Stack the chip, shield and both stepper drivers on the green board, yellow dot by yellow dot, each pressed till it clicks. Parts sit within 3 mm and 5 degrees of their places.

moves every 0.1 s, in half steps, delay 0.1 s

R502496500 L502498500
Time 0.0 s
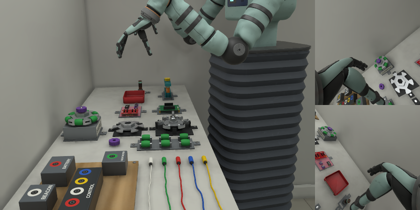C517 R484519622500600500402500481081t513490603i518589604m503590605e543527663 L479528501500600500598500519081t513510603i518411604m503410605e561527500

B501502505
B503509518
B505517535
B507524549
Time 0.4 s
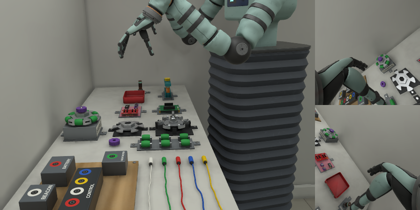C517 R481519613500600499403500476081t513490603i518589604m503590605e538527656 L483527493500600499597500524081t513510603i518411604m503410605e565527494

B509528560
B510531565
R504496499 B510531564
L505494505 B508528558
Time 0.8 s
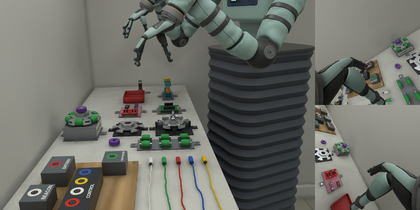C517 R475519574501600500409501458081t513490603i518589604m503590605e523527630 L500528456500600500591499542081t513510603i518411604m503410605e580527476

B507523547
B505515532
B502507516
hold
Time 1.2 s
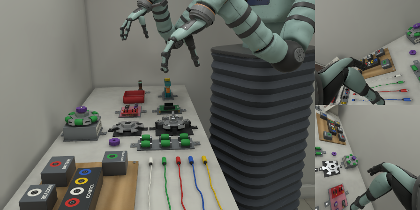C517 R477518554500600501414500448081t513490603i518589604m503590605e517527615 L514528439500600501586500552081t513510603i518411604m503410605e590527468

hold
hold
hold
hold
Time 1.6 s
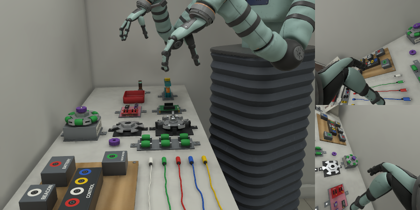C517 R476519556500600500414500449081t513490603i518589604m503590605e517527615 L513528441500600500586500552081t513510603i518411604m503410605e590527468

hold
hold
hold
hold
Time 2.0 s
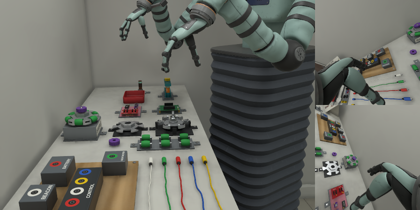C517 R476518555500600500414500449081t513490603i518589604m503590605e517527614 L513528440500600500586500552081t513510603i518411604m503410605e590527467

R493514510500496500500t500504501i500496501m500496500
R488532517500490500500t500510501i500490501m500490500
R483554523500476500500t500511501i500488501m500488500
R479572528500460500500t500513500i500488500m500488500
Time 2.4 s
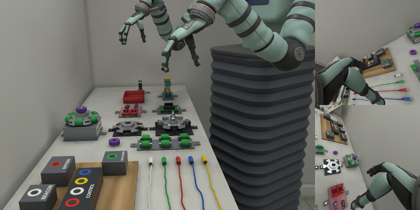C517 R473526559501600500420501441070t513498605i518579606m503581605e523530618 L513528440500600500586500551081t513510603i518411604m503410605e590527467

R477580527499452502500t500506500i500497500m500496500
R480578526499448502500t500514500i500492500m500495500e533510523
R483578523499446502500t500502500i500499500m500498500e522506514
R485580520499446502500t500502500i500497500m500495500e509502508
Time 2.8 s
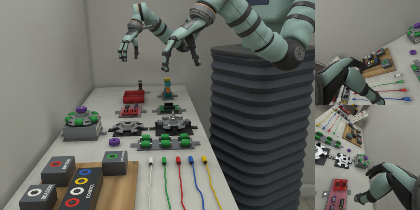C517 R468544564501600500448500415050t513510605i518571606m503574605e530532624 L513528441500600500586500551081t513510603i518411604m503410605e590527467

R486582518502448501500t501512498i500493499m500495499
R486584518502450501500t502530493i499481497m500490498
R487588516499454502500t500503500i500498500m500498500e493502482
R489594515499460502500t499488501i500506501m500502501e492506473
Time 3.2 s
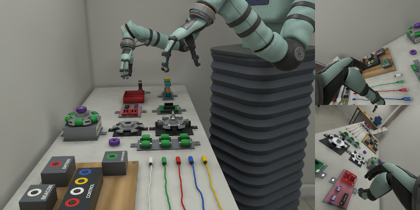C517 R465564568501600500483500401023t514527602i517560604m504566604e529532624 L513528441500600500586500552081t513510603i518411604m503410605e590527467

R492600514501474503500m500504501e494506469
R493600510501486503500e497506468
R498572506t500496500
R501540503502498501500
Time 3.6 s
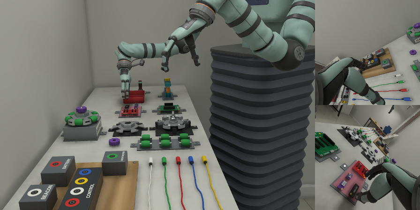C517 R463585570501600500496500400048t512509604i517570606m503570605e529533618 L513528441500600500586500551081t513510603i518411604m503410605e590527467

R502518501
R503506499
hold
hold
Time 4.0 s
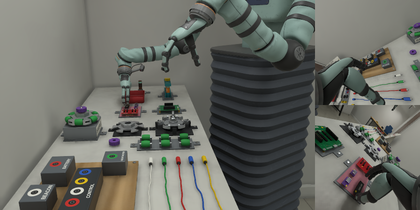C517 R463588570500600500497500400049t513508604i517570606m503570605e528533617 L513528441500600500586500552081t513510603i518411604m503410605e590527467

R502496501
hold
R502494501
hold
R504494500
hold
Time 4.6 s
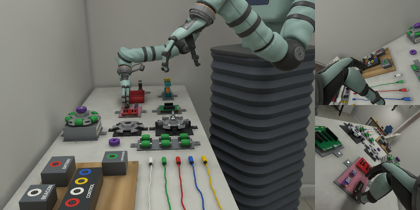C517 R463587570500600500497500400049t513508604i517570606m503570605e529533617 L513528441500600500586500552081t513510603i518411604m503410605e590527467

hold
hold
R500506500
R500516500
R500520500
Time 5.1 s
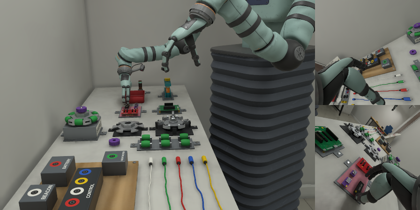C517 R463588570500600500497500400049t513508604i517570606m503570605e528533616 L513528441500600500586500552081t513510603i518411604m503410605e590527467

R503520499
R502518501
R502512501
hold
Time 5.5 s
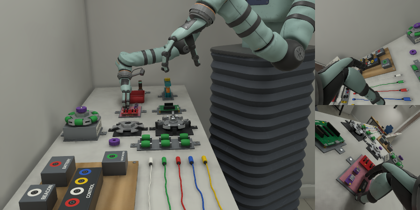C517 R463593570501600500497500400049t513508604i517570606m503570605e528533615 L513528441500600500586500552081t513510603i518411604m503410605e590527467

hold
Rt500504500i500498499m500497500
Rt500506500i500496500m500495500
hold
Rt500505500i500495500m500495500
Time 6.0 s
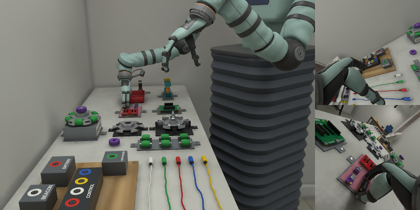C517 R463593570500600500497500400043t513512604i517567605m504568605e528533615 L513528441500600500586500552081t513510603i518411604m503410605e590527467

Rt500504500i500495500m500495500
Rt500504500i500495500m500495500
Rt500504500i500495500m500495500
Rt500499500i500495500m500501500
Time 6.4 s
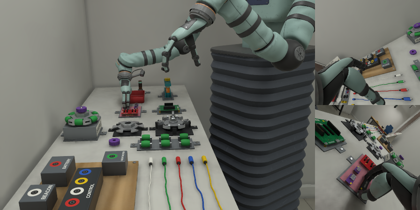C517 R463593570500600500497500400035t513516605i517564606m503563605e528533615 L513528441500600500586500552081t513510603i518411604m503410605e590527467

Ri501497500m500501500
Rt500505499i500497499m500498499
Rt501510498i500495499m500496499
Rt501513498i500493499m500495499
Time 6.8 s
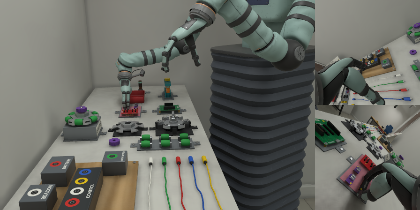C517 R463593570500600500497500400034t513515604i518562605m503562605e528533615 L513528441500600500586500552081t513510603i518411604m503410605e590527467

Ri500493499
R502494501
R502486501
R502476501
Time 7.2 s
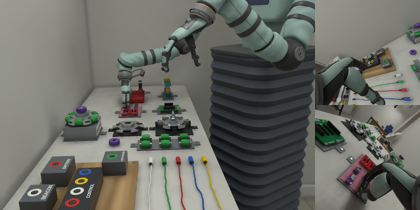C517 R463593570500600500496500400033t513517604i518562605m503562605e528533615 L513528441500600500586500552081t513510603i518411604m503410605e590527467

R502472501
R503472499
R503474499
hold
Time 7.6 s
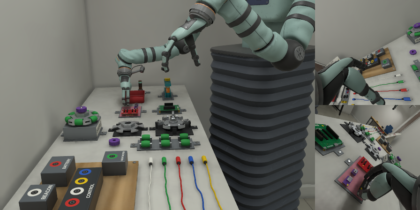C517 R463588570500600501497501400033t513517604i518562605m503562605e528533617 L513528441500600500586500552081t513510603i518411604m503410605e590527467

hold
hold
R510484498500508500500
R524474495500520500500
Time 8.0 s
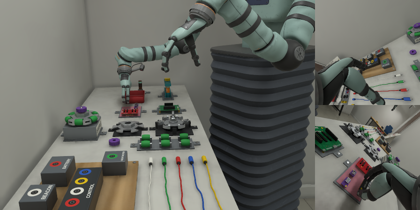C517 R463586570500600500496500400033t513517604i518562605m503562605e529533618 L513528441500600500586500552081t513510603i518411604m503410605e590527467

R543474491500538500500e568528510
R558478486500554500500e593534501
R563482486500562500500e604532491
R563486486500566500500e601524489
